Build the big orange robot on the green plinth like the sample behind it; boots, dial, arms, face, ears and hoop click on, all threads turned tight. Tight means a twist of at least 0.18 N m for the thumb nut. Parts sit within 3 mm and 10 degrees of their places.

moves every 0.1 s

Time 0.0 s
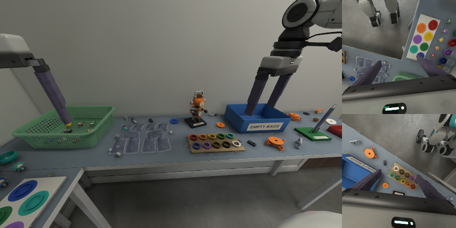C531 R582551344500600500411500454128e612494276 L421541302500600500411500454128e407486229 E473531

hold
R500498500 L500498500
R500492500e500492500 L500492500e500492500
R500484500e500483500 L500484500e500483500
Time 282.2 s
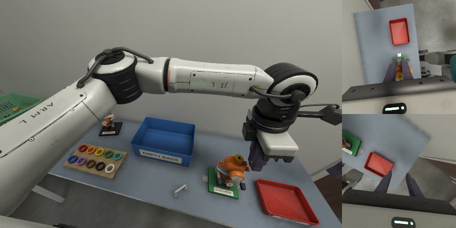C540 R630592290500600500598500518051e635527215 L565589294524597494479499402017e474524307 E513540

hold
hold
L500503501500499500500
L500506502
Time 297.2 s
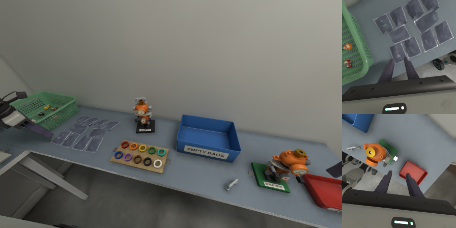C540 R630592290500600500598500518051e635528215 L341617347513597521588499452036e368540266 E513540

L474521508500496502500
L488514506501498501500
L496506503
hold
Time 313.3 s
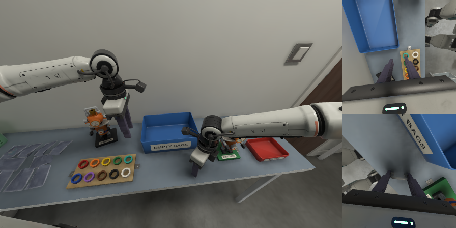C540 R531632311499600500564501577059e591530281 L457592330500600500512500401040e390531297 E513540

hold
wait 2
R500489500
R500477500
R500462500
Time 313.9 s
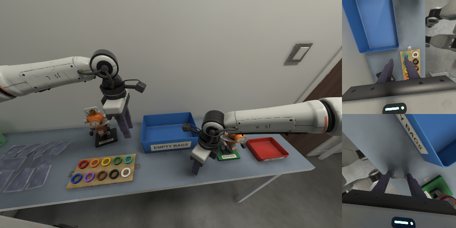C540 R531625311499600500564501577059e592527280 L457592330500600500512500401040e390531297 E513540

R501451500
R503444502500501500500e506469488
R506441503499503500500
R511441507499507500500
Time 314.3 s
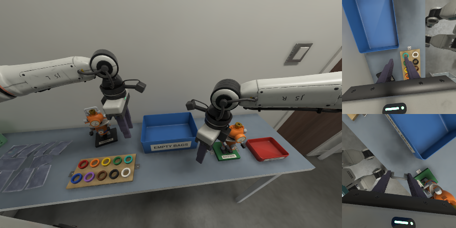C540 R533601312499600500567501574059e596515275 L457592330500600500512500401040e390531297 E513540

R517444511500510500500
R527450516500515500500
R536458521499520499500
R544471527499524499500
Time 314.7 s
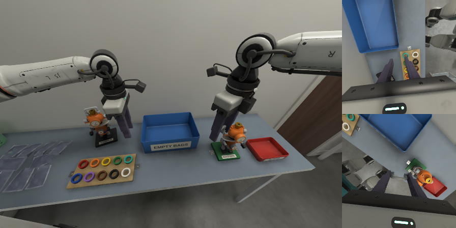C540 R546580320499600499583501555059e600507269 L457592330500600500512500401040e390531297 E513540

R548484530500527500500
R549494530501528500500e507499494
R546501527501526499500
R533509520500518499500 L500500500
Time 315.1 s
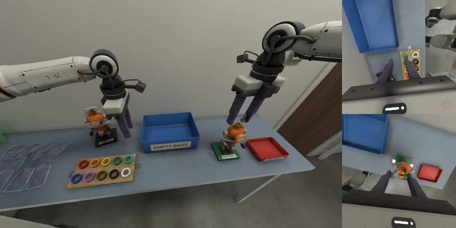C540 R566578332498600500598502519059e603507266 L457592330500600500512500401040e390531297 E513540

R519516512500511499500
R509512506
hold
hold
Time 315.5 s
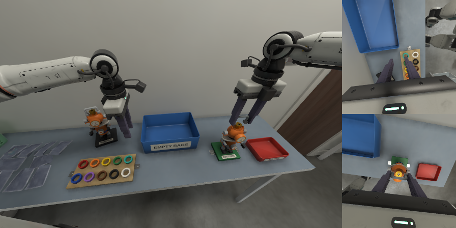C540 R570582334499600500599501512059e604510267 L457592330500600500512500401040e390531297 E513540

hold
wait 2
R500503499
R500507498
R500508498
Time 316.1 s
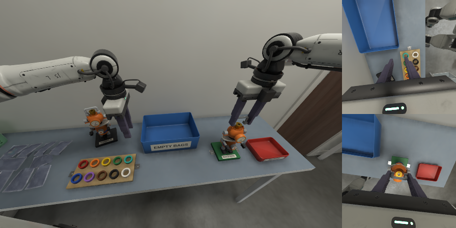C540 R570583334499600500599501513059e605510267 L457592330500600500512500401040e390531297 E513540

R500506500
R500506500
R500506500
R500507500
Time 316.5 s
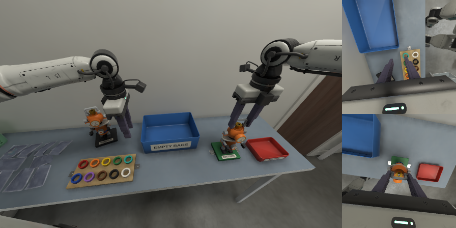C540 R570586333499600500599501513059e605511267 L457592330500600500512500401040e390531297 E513540

R500507500
hold
hold
R500504500
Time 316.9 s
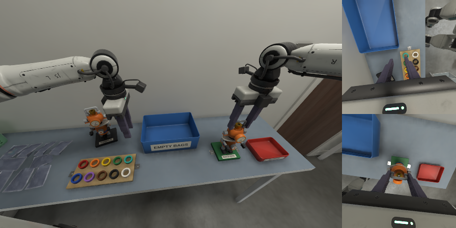C540 R570588333499600500599501513059e605512267 L457592330500600500512500401040e390531297 E513540

R500507500
R500508500
R500508500
hold
R500507500
R500504500
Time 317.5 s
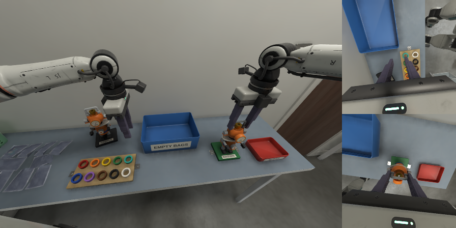C540 R570588334499600500599501513059e605513268 L457592330500600500512500401040e390531297 E513540

R500501500
R500500500
hold
hold
R500500500500500500512
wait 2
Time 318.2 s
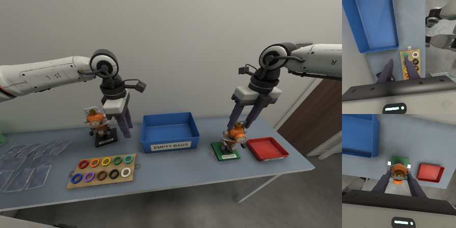C540 R569588333499600500599501513059e605512267 L457592330500600500512500401040e390531297 E513540

hold
hold
hold
R500494500
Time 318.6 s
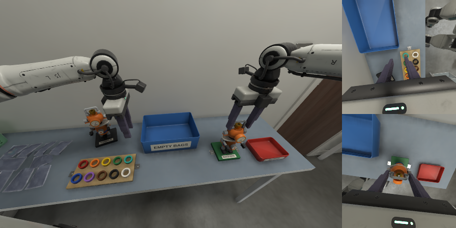C540 R569588333499600500599501513071e605512267 L457592330500600500512500401040e390531297 E513540

R500482500
R499472493
R498468480
R497471467
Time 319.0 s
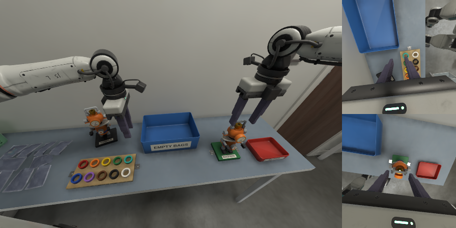C540 R569578329499600500599501513071e607508264 L457592330500600500512500401040e390531297 E513540

R497477459
R497484460499500499500e513487475
R497490467
R498494478
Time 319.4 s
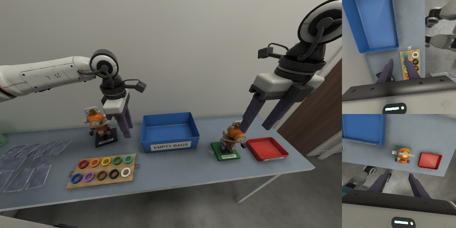C540 R568570313500600501599500513071e613502253 L457592330500600500512500401040e390531297 E513540

hold
R500500498
R499501500
hold
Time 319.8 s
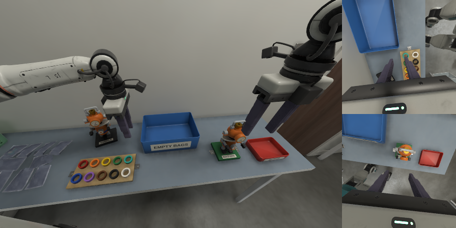C540 R568569311500600500599500513071e614502252 L457591330500600500512500401040e390531297 E513540

hold
hold
hold
hold
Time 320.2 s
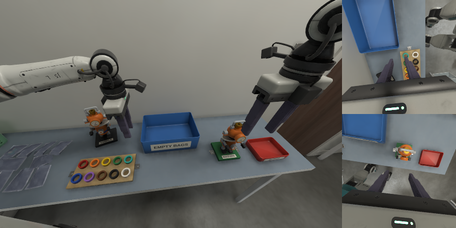C540 R567569311500600500599500513071e613502252 L457591330500600500512500401040e390531297 E513540

hold
hold
hold
hold
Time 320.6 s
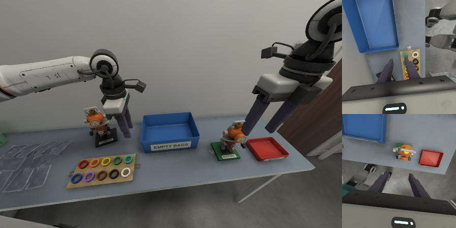C540 R567569311500600500599500513071e613502252 L457591330500600500512500401040e390531297 E513540

done
